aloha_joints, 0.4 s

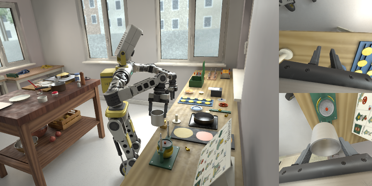R joints 60 89 -47 117 -99 116 -46, 308 -470 307, -11 -32 -94, 94 -35 1, 78. L joints 71 48 -83 99 76 -84 19, 450 221 127, 0 0 -100, 52 86 0, 28. Torso joints 466. Base. Camera 315 -1454 807, -10 93 -35, 99 8 -6
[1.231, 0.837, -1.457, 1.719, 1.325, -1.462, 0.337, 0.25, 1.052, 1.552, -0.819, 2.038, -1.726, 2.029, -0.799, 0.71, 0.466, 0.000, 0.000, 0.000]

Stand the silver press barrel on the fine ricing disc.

[1.232, 0.840, -1.457, 1.726, 1.325, -1.463, 0.341, 0.25, 1.342, 1.391, -1.335, 1.873, -1.754, 1.908, -0.429, 0.62, 0.466, 0.000, 0.000, 0.000]
